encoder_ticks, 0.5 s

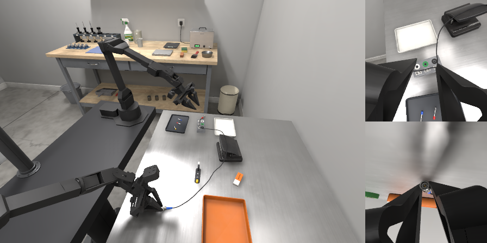R joints 62 37 84 -56 50 73, 433 -42 867, 71 -1 -70, -28 92 -29, 13. L joints 5 -10 124 -2 24 161, 477 434 991, 66 -5 -75, -34 -91 -24, 30. Camera 576 -293 1478, -18 76 -63, 98 22 -1
2754,2469,3003,1414,2618,2876,13,2108,1939,3457,2029,2321,3880,30

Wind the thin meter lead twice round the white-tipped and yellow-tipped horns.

2754,2469,3002,1414,2618,2876,3,2145,1896,3510,2025,2310,3934,30
